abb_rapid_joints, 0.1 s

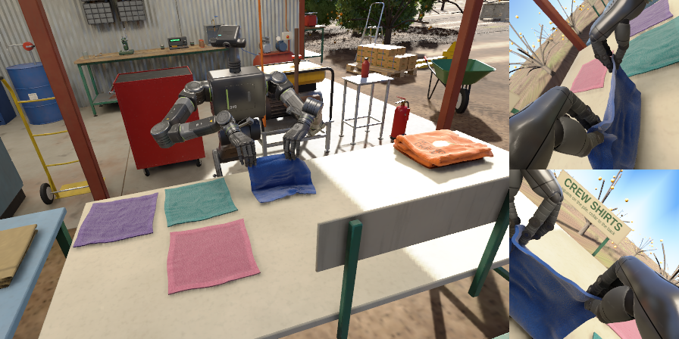R joints 71 37 -67 110 22 -65 59, 589 -77 949, 43 12 -89, 86 23 45, 0, tips 15 40 124, 22 51 126, 3 48 126, -13 47 122, -28 49 109. L joints 59 19 -26 86 63 -82 -24, 591 79 950, 12 -18 -98, -50 84 -22, 0, tips 13 -36 124, 21 -51 126, 4 -52 126, -13 -47 122, -28 -49 109. Torso joints 241. Base. Camera 1652 -327 1516, -85 21 -48, 27 96 -6
T_ROB_R: MoveAbsJ [70.8,36.8,-67.2,110.5,22.3,-65.1,58.7], vmax, fine, tool0;
T_ROB_R: g_MoveTo 0.0;
T_ROB_R: Set_thumb [14.7,40.3,124.2];
T_ROB_R: Set_index [21.8,50.6,125.8];
T_ROB_R: Set_middle [2.7,48.0,126.0];
T_ROB_R: Set_ring [-12.6,46.9,122.0];
T_ROB_R: Set_little [-28.0,48.6,109.3];
T_ROB_L: MoveAbsJ [59.3,18.8,-26.1,85.6,63.1,-81.8,-24.0], vmax, fine, tool0;
T_ROB_L: g_MoveTo 0.3;
T_ROB_L: Set_thumb [13.3,-36.5,124.5];
T_ROB_L: Set_index [21.5,-51.3,126.0];
T_ROB_L: Set_middle [3.8,-52.1,126.4];
T_ROB_L: Set_ring [-12.8,-47.2,122.1];
T_ROB_L: Set_little [-27.7,-48.6,108.7];
Set_torso [240.6];
Set_base [0.0,0.0,0.0];

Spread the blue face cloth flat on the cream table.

T_ROB_R: MoveAbsJ [65.7,38.5,-68.1,115.9,15.5,-66.5,62.6], vmax, fine, tool0;
T_ROB_R: Set_thumb [21.3,82.3,98.3];
T_ROB_R: Set_index [17.7,24.7,111.7];
T_ROB_R: Set_middle [5.3,34.6,117.3];
T_ROB_R: Set_ring [-12.6,46.8,122.0];
T_ROB_R: Set_little [-27.9,48.5,109.3];
T_ROB_L: MoveAbsJ [55.4,20.5,-26.9,89.5,64.5,-83.3,-25.5], vmax, fine, tool0;
T_ROB_L: g_MoveTo 0.0;
T_ROB_L: Set_thumb [21.3,-80.6,98.2];
T_ROB_L: Set_index [18.2,-24.4,112.0];
T_ROB_L: Set_middle [4.7,-36.9,118.3];
T_ROB_L: Set_ring [-12.8,-47.7,122.0];
T_ROB_L: Set_little [-27.6,-48.4,108.7];
Set_base [0.0,-0.2,0.0];
